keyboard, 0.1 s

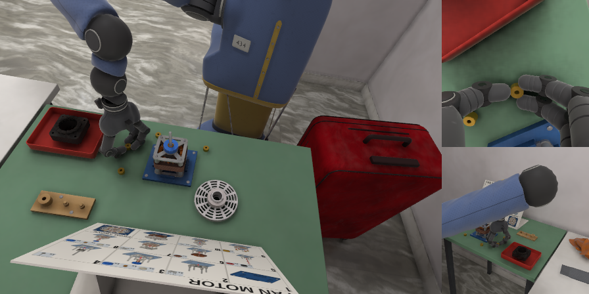R -197 685 476, 1 100 -1, 63 0 78, 8, tips 0 -18 159, 15 13 160, -15 13 160. Base. Camera 688, 11 80 59, 99 -13 0

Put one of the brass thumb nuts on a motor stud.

> d2 r9 s1 x8 thumb 0 1 -1 index 0 -1 -1 middle 0 -1 0
